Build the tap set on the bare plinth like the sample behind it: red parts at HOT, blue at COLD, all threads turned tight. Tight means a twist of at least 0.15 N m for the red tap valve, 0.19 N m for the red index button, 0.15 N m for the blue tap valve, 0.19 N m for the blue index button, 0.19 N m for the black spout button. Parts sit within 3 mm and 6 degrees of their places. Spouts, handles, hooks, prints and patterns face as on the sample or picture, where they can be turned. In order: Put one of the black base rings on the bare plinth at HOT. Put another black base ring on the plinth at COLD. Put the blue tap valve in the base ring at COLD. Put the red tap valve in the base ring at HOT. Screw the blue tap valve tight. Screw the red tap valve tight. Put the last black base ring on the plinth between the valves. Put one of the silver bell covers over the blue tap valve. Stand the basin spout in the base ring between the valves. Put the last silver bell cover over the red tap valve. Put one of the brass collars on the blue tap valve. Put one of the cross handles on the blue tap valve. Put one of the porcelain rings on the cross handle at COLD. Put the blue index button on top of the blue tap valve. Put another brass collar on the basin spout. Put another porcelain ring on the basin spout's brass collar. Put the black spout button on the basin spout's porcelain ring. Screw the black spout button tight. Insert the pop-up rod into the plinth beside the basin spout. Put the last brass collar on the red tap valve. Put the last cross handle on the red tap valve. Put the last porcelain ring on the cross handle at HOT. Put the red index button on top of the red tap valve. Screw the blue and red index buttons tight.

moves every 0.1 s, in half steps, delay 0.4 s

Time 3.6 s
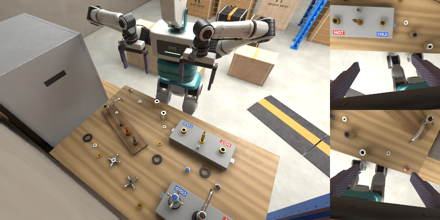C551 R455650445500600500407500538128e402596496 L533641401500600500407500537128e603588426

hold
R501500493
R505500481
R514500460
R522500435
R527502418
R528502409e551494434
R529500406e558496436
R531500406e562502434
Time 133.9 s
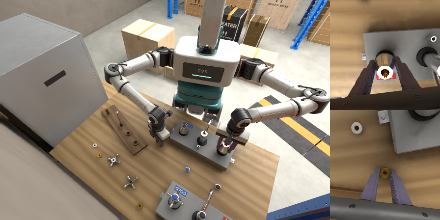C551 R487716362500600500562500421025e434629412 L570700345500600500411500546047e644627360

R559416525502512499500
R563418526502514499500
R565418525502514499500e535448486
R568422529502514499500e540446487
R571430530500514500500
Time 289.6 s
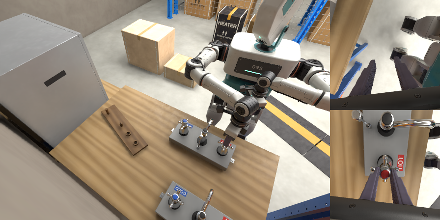C551 R570683345500600500578500563026e531624409 L613698396500600500497500600045e670624347

R500504500501612498500
R500504500501612498500
R500504500500612500500
R500504500500612500500
R500504500501612498500e503484503
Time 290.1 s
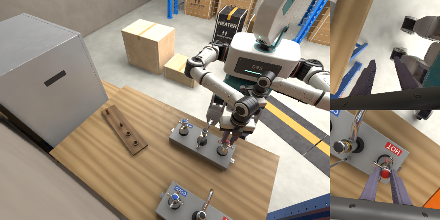C551 R570684345500600500597500474026e532622409 L613698397500600500497500600045e670624347

R500504500501612498500
R500504500500612500500
R500504500502612501500
R500504500503610500500
R500506500500600500510
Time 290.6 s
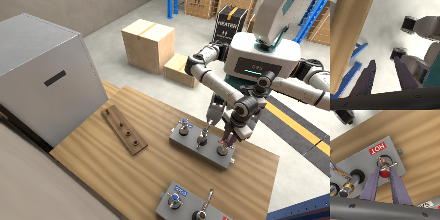C551 R570684345500600500527500404026e532619410 L613698396500600500497500600045e670624347

R500506500500562500509
hold
R500504500503504500500
hold
R500500500500500500500
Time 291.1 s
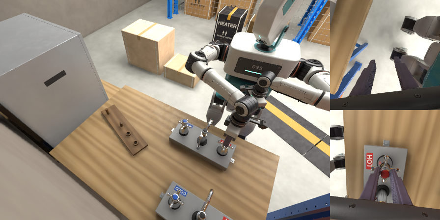C551 R570684345500600499437499423026e533616411 L613698397500600500497500600045e670624347

hold
hold
hold
hold
hold
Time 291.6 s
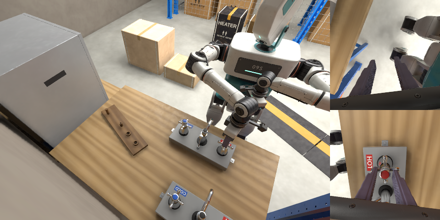C551 R570684345500600500433500426036e533616410 L613698396500600500497500600045e670624347

R500500500500468500500
R500500500500434500500
R500500500500410500500
R501500498498398499500
R500500500498392499500
R500500500500388500500
R500500500499388502500
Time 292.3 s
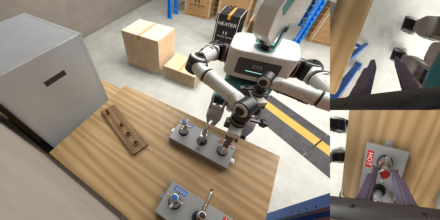C551 R570684345500600500470500405035e533617410 L613698396500600500497500600045e670624347

R500500500499390502500
R500500500500390500500
R500502500500390500500
R500502500498390499500
R500500500498388499500
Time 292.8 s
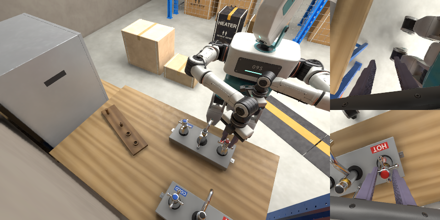C551 R570684345500600500566500425035e532621410 L613698396500600500497500600045e670624347

R500500500500388500500
R500500500500390500500
R500500500500390500500
R500500500500390500500
R500500500500388500500
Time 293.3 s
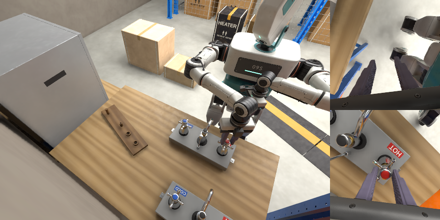C551 R570684345500600500598500520035e531624409 L613698396500600500497500600045e670624347

R500500500500392500500
R500500500500404500500
R500498500500422500500
R500486500500454500500
R497470500500484500510
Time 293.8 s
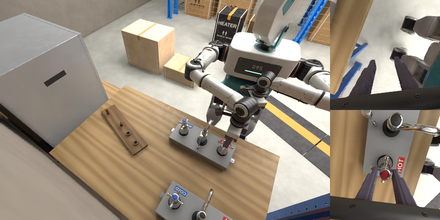C551 R570684345500600500542500591035e531625409 L613698396500600500497500600045e670624347

R486454507500496500500
R472448518500494500500e481472520 L498500499
R446458536500484500500e455476538 L491494489
R426472548500474500500 L481488476500498500500
R418482551500468500500 L465478458500490500500
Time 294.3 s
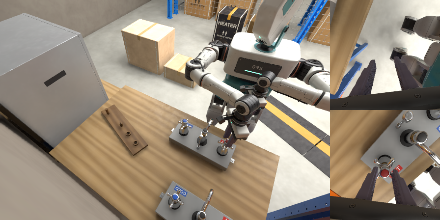C551 R569678346500600500495500600043e531624409 L613698396500600500497500600045e670624347

R419488550500464500500 L451468441500482500500
R421494551500462500500 L441462430500474500500
R420500553502464501500 L437462426498468499500
R418506551503464500500 L436462423498466499500
R421510551503464500500 L436460423499466502500e471476513
